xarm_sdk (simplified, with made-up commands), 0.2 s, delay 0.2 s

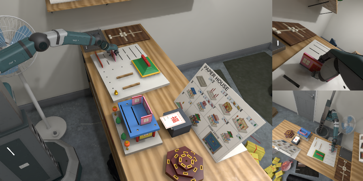R 248 -780 44, 24 -5 -97, -10 -99 3, 9, tips 15 35 125, 24 59 126, 7 59 125. Base. Camera -898 -297 928, 60 -36 -72, -51 -86 1
arm.set_servo_cartesian([248.2, -780.4, 44.3, 178.5, -14.2, -5.4])
arm.set_gripper_position(81)
arm.move_thumb(15.0, 35.0, 124.6)
arm.move_index(23.7, 59.2, 125.7)
arm.move_middle(6.9, 59.1, 125.3)
base.move(0.0, 0.0, 0.0)

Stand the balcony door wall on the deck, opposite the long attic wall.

arm.set_servo_cartesian([248.1, -780.3, 44.4, 178.5, -14.1, -5.5])
arm.set_gripper_position(3)
arm.move_thumb(15.1, 42.7, 124.7)
arm.move_index(23.9, 55.7, 125.9)
arm.move_middle(5.9, 57.0, 125.5)
base.move(0.2, 0.0, 0.0)
